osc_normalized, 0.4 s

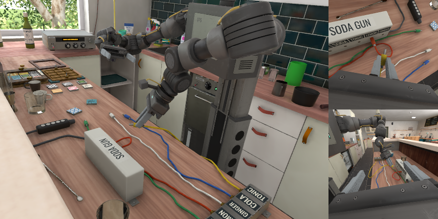R 471 -125 277, -12 99 -7, 97 13 21, 110. L 501 190 127, 49 -25 -83, -35 -93 7, 14. Camera 775 854 526, -44 -79 -43, -89 45 9

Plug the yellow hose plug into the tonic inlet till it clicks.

[0.000, 0.000, 0.000, 0.000, 0.000, 0.000, -1.00, 0.111, 0.226, -0.258, 0.049, -0.031, 0.472, 0.99]
